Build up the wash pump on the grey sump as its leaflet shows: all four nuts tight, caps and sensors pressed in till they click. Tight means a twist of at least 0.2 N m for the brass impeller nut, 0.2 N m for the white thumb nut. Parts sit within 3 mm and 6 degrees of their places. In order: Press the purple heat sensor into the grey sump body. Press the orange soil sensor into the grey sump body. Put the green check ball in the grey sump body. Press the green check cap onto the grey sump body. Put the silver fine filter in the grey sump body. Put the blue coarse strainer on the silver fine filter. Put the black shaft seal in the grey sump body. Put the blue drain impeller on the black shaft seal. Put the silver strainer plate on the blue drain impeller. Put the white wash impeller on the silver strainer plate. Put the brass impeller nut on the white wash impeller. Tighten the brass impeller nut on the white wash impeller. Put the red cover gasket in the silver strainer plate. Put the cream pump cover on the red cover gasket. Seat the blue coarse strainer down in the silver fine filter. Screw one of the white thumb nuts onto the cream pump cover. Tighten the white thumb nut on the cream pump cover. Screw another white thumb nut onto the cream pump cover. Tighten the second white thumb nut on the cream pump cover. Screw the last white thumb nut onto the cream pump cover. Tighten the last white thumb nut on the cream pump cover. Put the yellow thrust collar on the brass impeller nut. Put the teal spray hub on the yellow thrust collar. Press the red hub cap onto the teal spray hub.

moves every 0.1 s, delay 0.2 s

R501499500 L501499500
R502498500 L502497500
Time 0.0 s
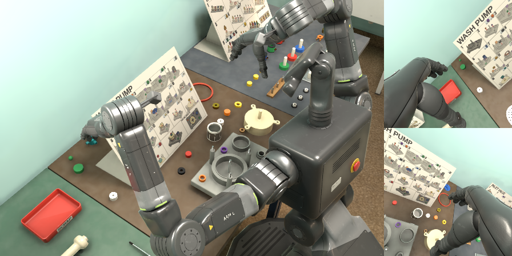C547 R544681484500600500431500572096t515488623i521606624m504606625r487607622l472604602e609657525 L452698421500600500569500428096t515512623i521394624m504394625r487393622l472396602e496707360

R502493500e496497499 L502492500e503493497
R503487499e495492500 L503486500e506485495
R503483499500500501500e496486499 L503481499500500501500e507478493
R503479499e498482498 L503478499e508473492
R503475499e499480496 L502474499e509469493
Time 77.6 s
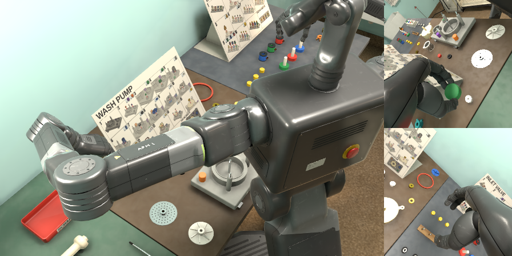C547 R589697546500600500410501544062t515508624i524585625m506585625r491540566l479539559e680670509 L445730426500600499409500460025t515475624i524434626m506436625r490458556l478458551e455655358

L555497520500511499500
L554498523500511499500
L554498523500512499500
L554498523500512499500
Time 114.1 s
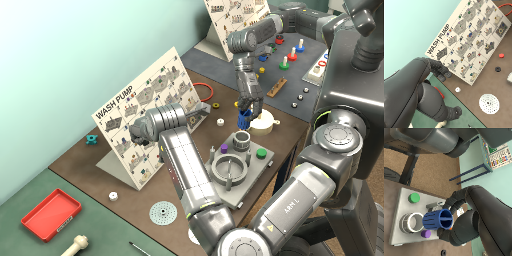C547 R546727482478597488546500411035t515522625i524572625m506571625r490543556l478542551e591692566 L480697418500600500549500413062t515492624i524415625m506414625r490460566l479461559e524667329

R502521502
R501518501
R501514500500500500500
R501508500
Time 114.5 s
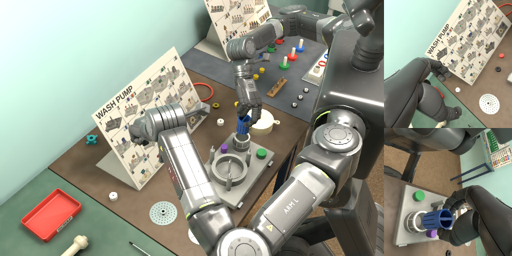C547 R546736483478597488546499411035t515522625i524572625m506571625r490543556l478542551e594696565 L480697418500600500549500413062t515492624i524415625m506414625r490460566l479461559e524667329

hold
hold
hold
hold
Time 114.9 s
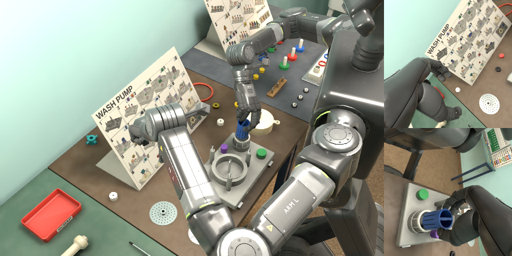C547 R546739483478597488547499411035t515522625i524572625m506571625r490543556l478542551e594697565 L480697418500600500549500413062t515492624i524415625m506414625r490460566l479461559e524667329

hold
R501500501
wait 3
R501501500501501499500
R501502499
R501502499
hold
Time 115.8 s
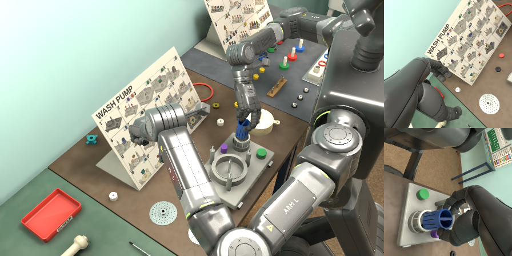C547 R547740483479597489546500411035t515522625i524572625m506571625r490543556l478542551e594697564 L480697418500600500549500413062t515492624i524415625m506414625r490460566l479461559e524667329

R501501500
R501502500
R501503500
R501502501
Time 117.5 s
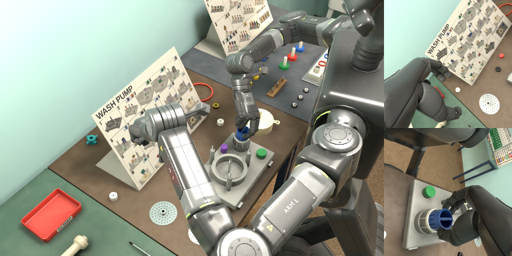C547 R547750483479597489546500411035t515522625i524572625m506571625r490543556l478542551e595701563 L480697418500600500549500413062t515492624i524415625m506414625r490460566l479461559e524667329

hold
hold
R500500501t502513497i499493499m500495499
R500498501t501504500i500498500m500498500
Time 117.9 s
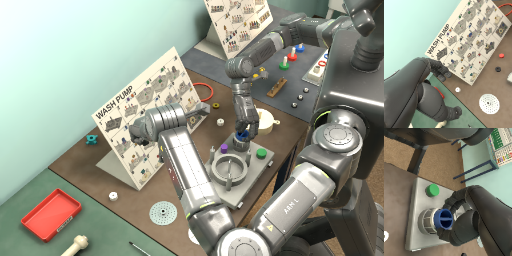C547 R547752483479597489546500411035t515522625i524572625m506571625r490543556l478542551e596702563 L480697418500600500549500413062t515492624i524415625m506414625r490460566l479461559e524667329

R500493501501500500500t500499500i500501500m500501500
R501487500i500501500m500501500
R501475500t500499500i500502500m500502500
R498467499t500501500i500499500m500500499
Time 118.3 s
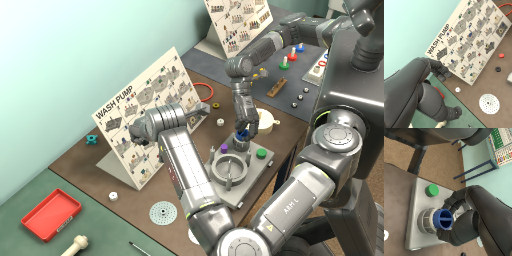C547 R547750483480597490546500411038t515520625i524574625m506572625r490543556l478542551e595701563 L480697418500600500549500413062t515492624i524415625m506414625r490460566l479461559e524667329

R484464494501503498500t500497500i500503500m500503500e476486498
R469469487501505496500m500503500
R455479481502507495500
R448490478502508494500i499500500r500498504l501498502
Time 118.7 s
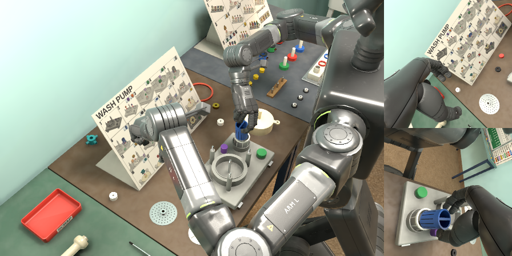C547 R541737480482598491543500410043t515518625i524576625m506575625r490543556l478542551e586696562 L481697419500600500549500413062t515492624i524415625m506414625r490460566l479461559e524667329

R447497478503509494500m500501500r500499503l500498505
R447499479502509494500r500498507l500499504
R448500479502509494500r500500504l500499502
R449503479502509494500r500500504l500500502
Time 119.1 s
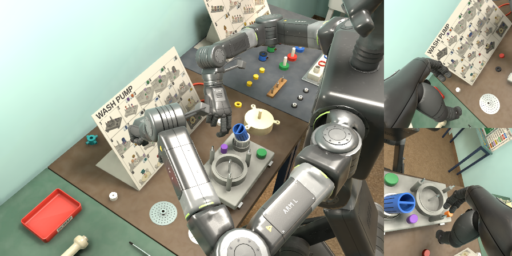C547 R519734472490599496532500405045t515517625i523576625m506576625r490541560l478540555e567696549 L480697418500600500549500413062t515492624i524415625m506414625r490460566l479461559e523667329

R453514480502509495500t500501500r500500502
R458526483501509495500r500500502l501500502
R471540489501506497500l501500502e485509468
R485547495501503499500r500499501e495514477
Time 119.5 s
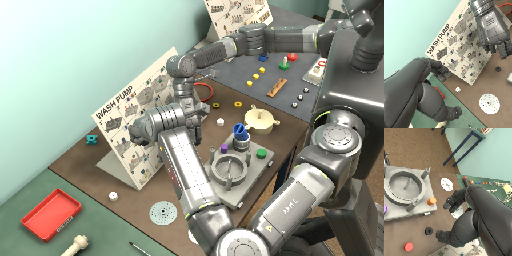C547 R499740463499600499519500402044t515517625i523576625m506576625r490541564l478540557e553696532 L480697418500600500549500413062t515492624i524415625m506414625r490460566l479461559e524667329

R495548499r500499501l500500502e501517484
R500543501r500499501
R502534501
R502525501
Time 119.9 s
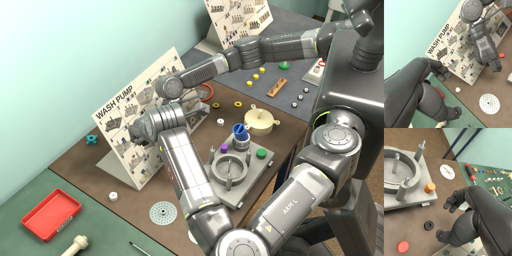C547 R495758462501600500517500401044t515517625i523576625m506576625r490540566l479539559e552702524 L480697418500600500549500413062t515492624i524415625m506414625r490460566l479461559e523667329

R501513500
hold
hold
hold
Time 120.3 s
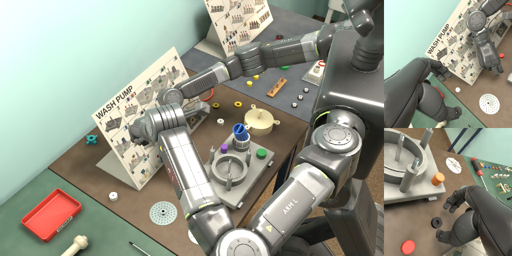C547 R495765462500600500517500401044t515517625i523576625m506576625r490540566l479539560e553705522 L480697418500600500549500413062t515492624i524415625m506414625r490460566l479461559e524667329

hold
R501506501t500504500i500497500m500497500
R501514501499500501500t500504499i500499500m500499500
R501518500t500508498i500496499m500497499r500500498l500500498
R501516500t499500500i500499500m501500500r500501500l501500500
R501512500t500503500i500498500m500498500
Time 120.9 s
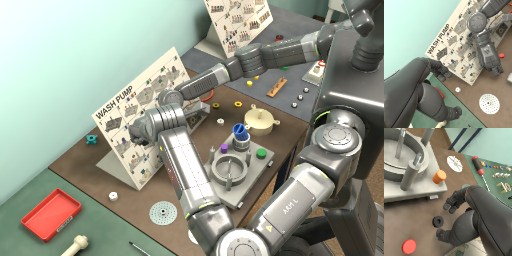C547 R495769462500600500517500401039t516521624i523574625m506575625r490540566l479539560e554707521 L480697418500600500549500413062t515492624i524415625m506414625r490460566l479461559e524667329

R501509501t500498501r500500501l500500501
R501504501t500502500
Rt500498500
Rt499501500i500498500m500498500
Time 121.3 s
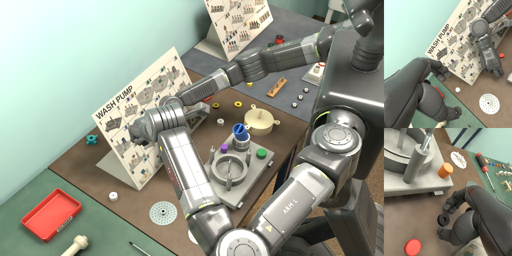C547 R495774462500600499517499401034t516523624i523572625m506573625r490540566l479539559e554708519 L480697418500600500549500413062t515492624i524415625m506414625r490460566l479461559e523667329

Rt499503500i500496500m500496500
Ri500496500m500496500
Rt499504500i500496500m500496500
Rt499504500i500496500m500496500
Rt499504500i500496500m500496500
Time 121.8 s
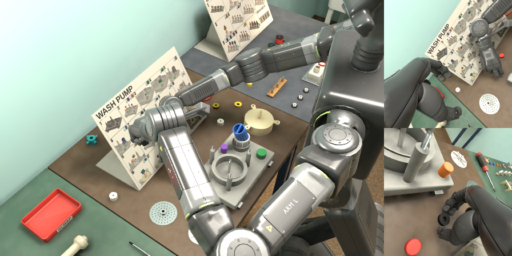C547 R495774462500600500517500401029t516524624i523568625m506569625r490540566l478539560e554708519 L480697418500600500549500413062t515492624i524415625m506414625r490460566l479461559e523667329

Rt500505500i500495500m500496500
Rt500505500i500495500m500496500
Rt500506500i500495500m500496500
Rt500501499i500501499m500496500
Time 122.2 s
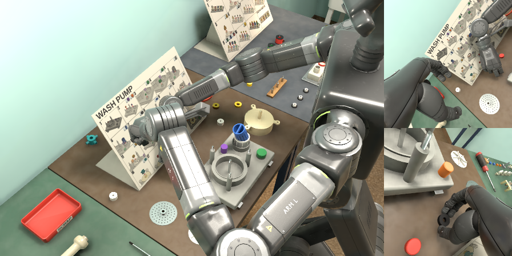C547 R495774462499600500517500401023t515526625i523563625m506564625r490540566l478539560e554708519 L480697418500600500549500413062t515492624i524415625m506414625r490460566l479461559e523667329

Rt500505499i500498499m500499500
Rt500510498i499496499m500498499r500500499l500500499
Rt500514497i499493499m500497498r500500497l501500497
R502501500
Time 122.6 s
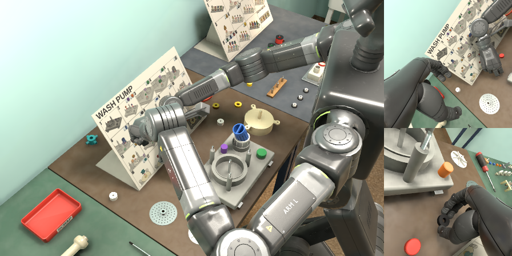C547 R495774462499600500517500401021t516526625i524562625m506562625r490540566l478539559e554708519 L480697418500600500549500413062t515492624i524415625m506414625r490460566l479461559e523667329

Rm500496498r500500497l501501497
Rr500500497l501500498
Rr500500497l500500498
Rt501513497r500500497l500500498
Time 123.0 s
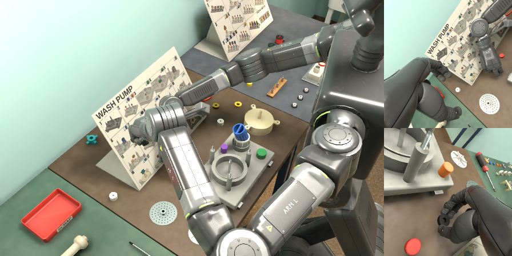C547 R495774462499600500517500401019t515527625i524562626m506561625r490540562l479540556e554708519 L480697418500600500549500413062t515492624i524415625m506414625r490460566l479461559e523667329

hold
R502500500r500501497l500501498
R502499500
hold
Rr499501499l500501498
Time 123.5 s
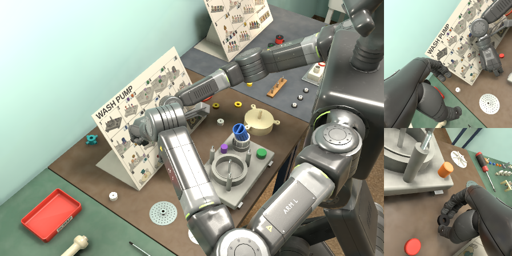C547 R495774462499600500517500401019t515528625i524562626m506562625r491541558l479541553e554708519 L480697418500600500549500413062t515492624i524415625m506414625r490460566l479461559e523667329

hold
R501497501
R501496501t502512497r500501499
R501492501
R501488501
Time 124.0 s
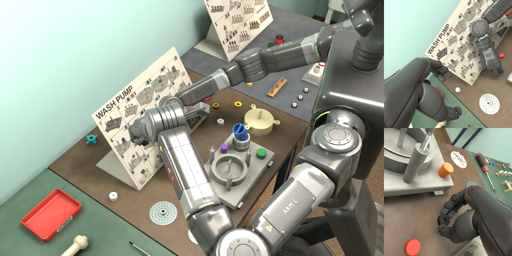C547 R495773462500600500517500401019t515528625i524562626m506562625r490542557l478542551e554708519 L480697418500600500549500413062t515492624i524415625m506414625r490460566l479461559e524667329

R501483500
R501483500
R501488500
hold
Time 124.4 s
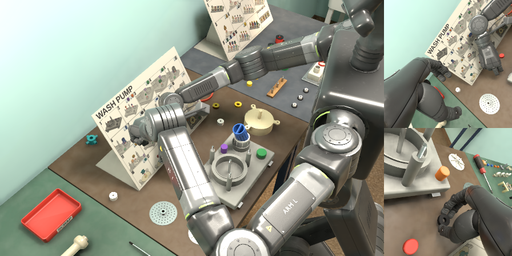C547 R495769462500600499517500401019t515528625i524562626m506562625r490542556l478542551e554706521 L480697418500600500549500413062t515492624i524415625m506414625r490460566l479461559e524667329

hold
hold
R502486501e497492505
R502471501e496486510
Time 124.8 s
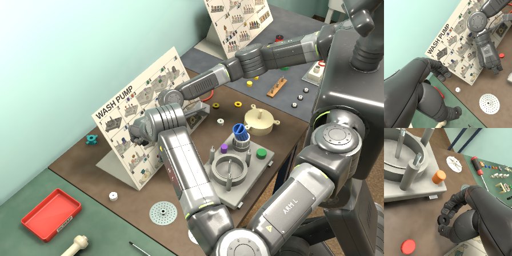C547 R495767462500600500517500401019t515528625i524562626m506562625r490542556l478542551e554706522 L480697418500600500549500413062t515492624i524415625m506414625r490460566l479461559e524667329

R502458501e496482513
R505453499e496482513
R515454497500499499500
R528460494500497498500
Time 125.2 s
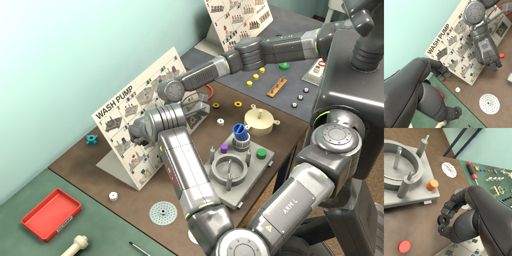C547 R495752462499600500517500401019t515528625i524562626m506562625r490542556l478542551e553700527 L480697418500600500549500413062t515492624i524415625m506414625r490460566l479461559e524667329

R539469493500496498500
R545478492499495498500
R549485491499495498500
R550489490499496498500e511501515
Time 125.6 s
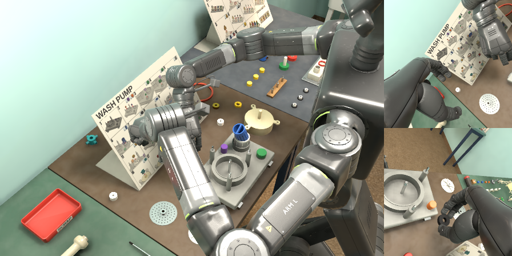C547 R509739459501600500522499402019t515528625i524562626m506562625r490542556l478542551e556697535 L480697418500600500549500413062t515492624i524415625m506414625r490460566l479461559e524667329

R549494489500496498500
R545500490500496498500
R535511493500497498500t502512497i499493497r500501500
R522519496
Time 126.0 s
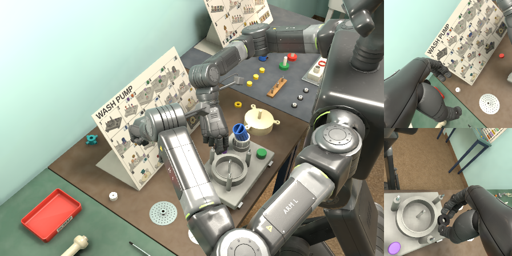C547 R529737454503600500528499404019t515528625i524562626m506562625r490542556l478542551e560698540 L480697418500600500549500413062t515492624i524415625m506414625r490460566l479461559e524667329

R511522499499499499500
R504519501
R501511501
hold
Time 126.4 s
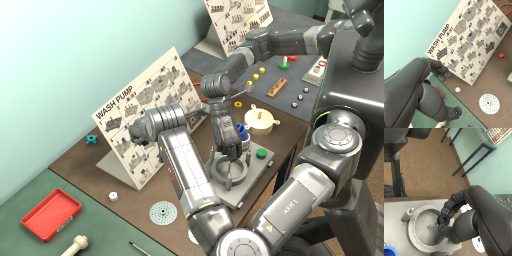C547 R535745453505600499529498404019t516528625i524562625m506562625r490543556l478542551e563703541 L480697418500600500549500413062t515492624i524415625m506414625r490460566l479461559e523667329

R501500500
hold
hold
R502501501501500503500
R502503501501500505500
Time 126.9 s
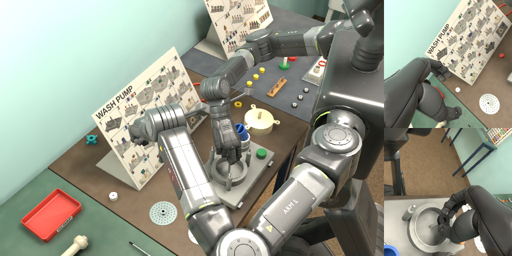C547 R534746453505600499529498404019t516528625i524562625m506562625r490543556l478542551e564704540 L480697418500600500549500413062t515492624i524415625m506414625r490460566l479461559e523667329

R502503501501500504500
R502502500
R501501500
R501502500
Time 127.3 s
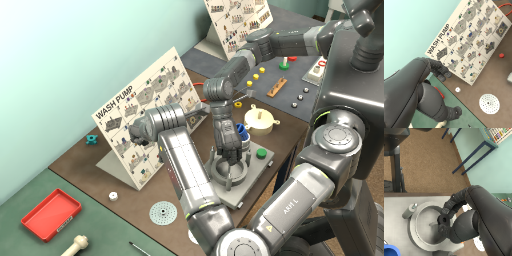C547 R534748453500600500529500404019t516528625i524562625m506562625r490543556l478542551e564704541 L480697418500600500549500413062t515492624i524415625m506414625r490460566l479461559e523667329

R501502500
R502502500
R501502501
R501502501
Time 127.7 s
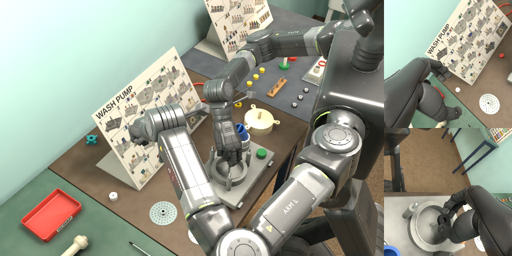C547 R534749453500600500529500404019t516528625i524562625m506562625r490543556l478542551e565704541 L480697418500600500549500413062t515492624i524415625m506414625r490460566l479461559e523667329

hold
hold
hold
R501505501
R501510501
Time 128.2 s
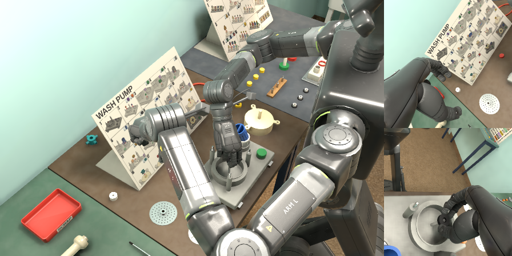C547 R534750453500600500529500404019t516528625i524562625m506562625r490543556l478542551e565705541 L480697418500600500549500413062t515492624i524415625m506414625r490460566l479461559e523667329

R501514501
R501514500
R502515500
R502515501
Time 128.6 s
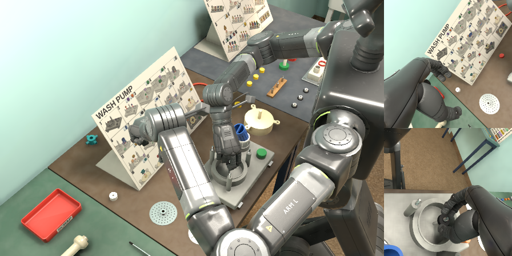C547 R534755453500600500529500404019t516528625i524562625m506562625r490543556l478542551e566707540 L480697418500600500549500413062t515492624i524415625m506414625r490460566l479461559e523667329

R501515501
R501515501
R501512500
R501508501
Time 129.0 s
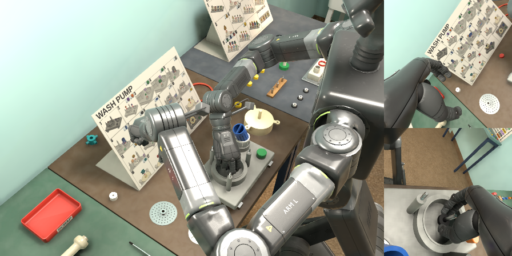C547 R534761453500600500529500404019t516528625i524562625m506562625r490543556l478542551e567710539 L480697418500600500549500413062t515492624i524415625m506414625r490460566l479461559e523667329

R501504501
R501501501
hold
hold
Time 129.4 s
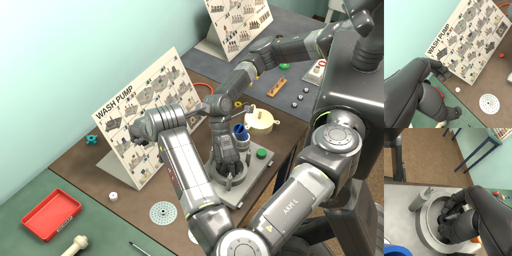C547 R534764453500600500529500404019t516528625i524562625m506562625r490543556l478542551e568711538 L480697418500600500549500413062t515492624i524415625m506414625r490460566l479461559e523667329

Rt500506498i499496499m500498499
Rt500501500i500500501m500499500
Rt500499500i500501500m500501500
Rt500498500i500502500m500502500
Rt500498500i500502499m500503500
Rt500498500i500503500m500504500
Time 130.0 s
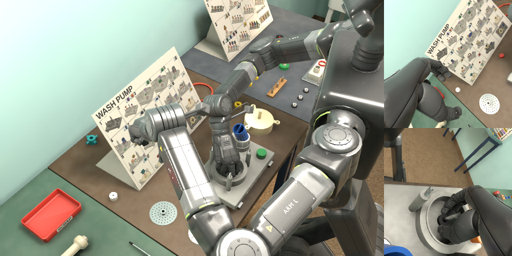C547 R534764453500600500529500404022t516526625i524563626m506562625r490543556l478542551e568711538 L480697418500600500549500413062t515492624i524415625m506414625r490460566l479461559e523667329

R501500500t500498500i500504500m500507500r500498503l500499503
Ri500504500m500508500r500497504
Rm500509501r500498506l501498506
Rm500509502r500500504
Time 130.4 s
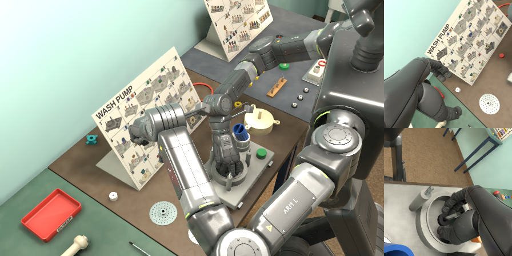C547 R534764454500600500529500404027t516524625i524567625m506564624r490542558l478541552e568711539 L480697419500600500549500413062t515492624i524415625m506414625r490460566l479461559e523667329

R502496498t499500500m500509502r500500503l500500503
R502490498m500509502r500500502l500500502e496493501
R502480498m500509501r500500502l500500502
R502470498m500507501r500500502
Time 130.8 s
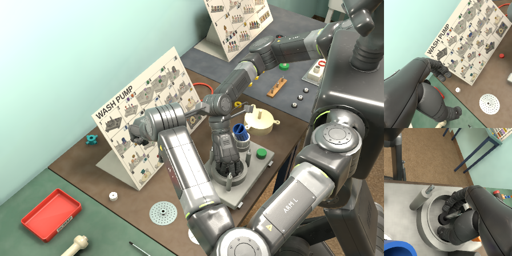C547 R534763454500600500529500404030t515524625i524569625m506568625r490541563l478540557e568710539 L480697419500600500549500413062t515492624i524415625m506414625r490460566l479461559e524667329

R501459501m500503501r500500502
R501450504m500496500
R501457505500501500500m500494499
R502476504
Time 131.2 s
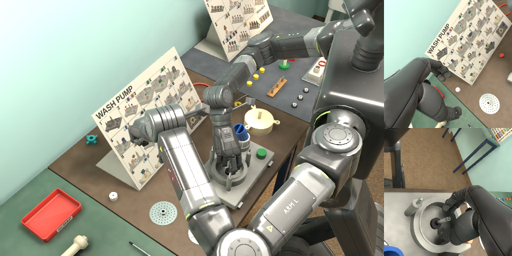C547 R534750454500600500529500404034t515524625i524569625m506576626r490540566l479539559e565703541 L480697418500600500549500413062t515492624i524415625m506414625r490460566l479461559e524667329

R502494502
Rm500499500
hold
hold
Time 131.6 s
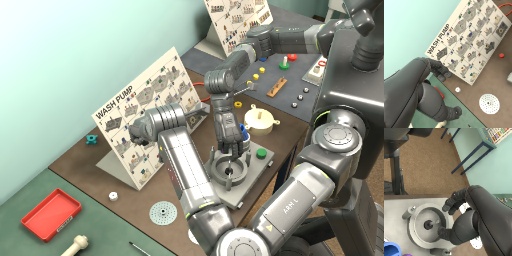C547 R534741455500600500528500404031t515524625i524569625m506570625r490540566l479540559e564701542 L480697418500600500549500413062t515492624i524415625m506414625r490460566l479461559e524667329

hold
Rt500496501i499506502m500496498
Rt500486502i497517503m499483487
Rt500474500i496528500m499474467
Rt501470498i494528497m500481462
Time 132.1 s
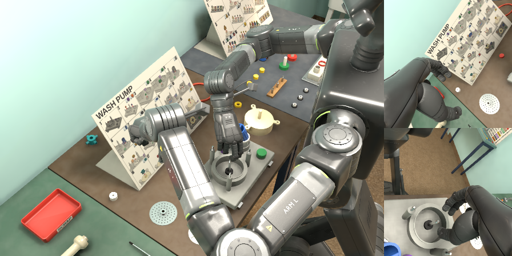C547 R534742455500600500528500404036t515519626i523577628m506563621r490540566l479540559e564701542 L480697418500600500549500413062t515492624i524415625m506414625r490460566l479461559e524667329

Rt501478497i494519496m501492470
Rm501499481
Rt500496499
hold
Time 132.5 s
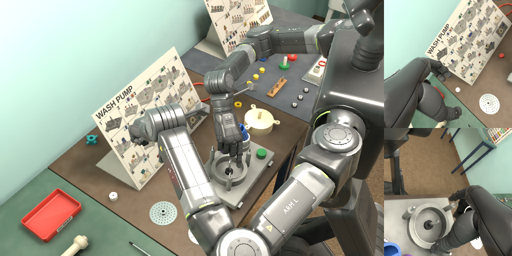C547 R534742455500600500528500404071t515489623i516605624m506544579r490540566l479540559e564701542 L480697418500600500549500413062t515492624i524415625m506414625r490460566l479461559e524667329

R501499503t499502501i499497501
R500498516500505501500t500508501i500492501
R500498532500511501500t500511501i500488501
R500498547500516500500t500512500i500488498
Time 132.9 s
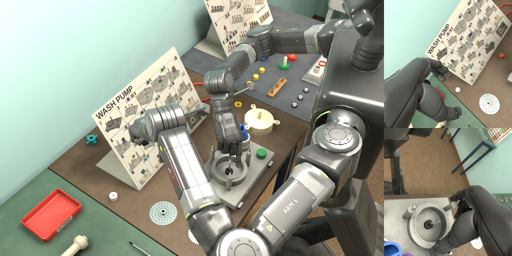C547 R534741457500600500526500404066t515491624i515601625m506543575r490540566l479540559e565701544 L480697418500600500549500413062t515492624i524415625m506414625r490460566l479461559e524667329

R500498555500518500500t500510497i500488491
R499497558500520500500t500511490i500487483e543486536
R499497559500521500500t501512483i501489485
R498497559500521500500t501509486i501491492
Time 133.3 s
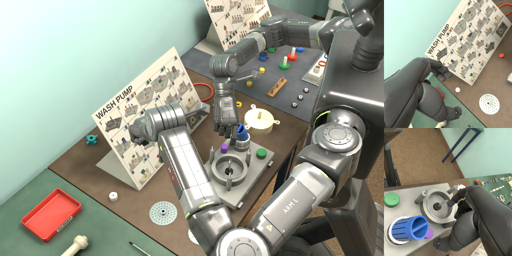C547 R534741477500600500502500400041t515507621i515582616m506543575r490540566l479540559e581697558 L480697419500600500549500413062t515492624i524415625m506414625r490460566l479461559e524667329

R499497559500520500500t500508492i500497498
R499497558500520500500t499504497i500497500
R499497558500520500500t500504499
R498498559500520500500t500501499i500498499
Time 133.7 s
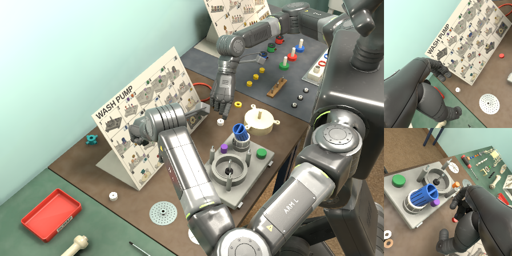C547 R533740501500600500473500404026t516518607i516574608m506543575r490540566l479540559e600692568 L480697418500600500549500413062t515492624i524415625m506414625r490460566l479461559e524667329

R499498558500520500500t501503499i501495498m500500498r500500498l500500499
R499498558500520500500t500499500i500499500m500500499r499500500l500500501
R498497558501520500500t500501500i500502500r500500501e526484505
R498497558501520500500m500500501r500500501e522484504
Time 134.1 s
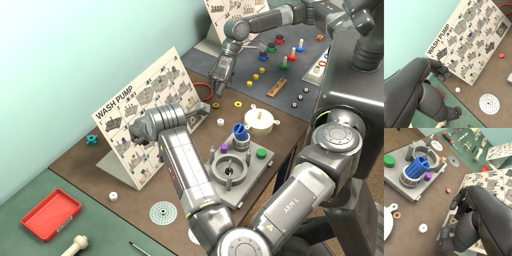C547 R532739525499600500447499415022t516520606i517570607m506543573r490540565l478539559e615686572 L480697419500600500549500413062t515492624i524415625m506414625r490460566l479461559e524667329

R495496557500520500500i500502500e518486503
R489497555500520500500
R481496553500520500500
R470496547500520500500t500499500
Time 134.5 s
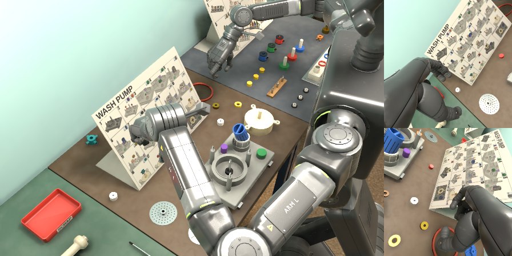C547 R529738548500600500425500434023t516521606i517574607m506543574r490540566l478539560e622680574 L481697419500600500549500413062t515492624i524415625m506414625r490460566l479461559e524667329

R461495542501520500500
R455495534501520500500
R451494529501520500500
R449496526501520500500
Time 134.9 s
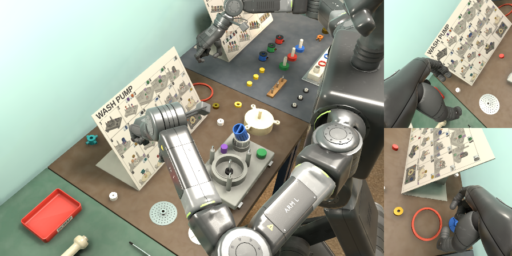C547 R515737566500600499410500457024t516520606i517574607m506543574r490540566l478539560e612683573 L480697419500600500549500413062t515492624i524415625m506414625r490460566l479461559e524667329

R450500525501520501500
R453512524501521501500e456505487
R460526520501519500500
R474540513501512500500
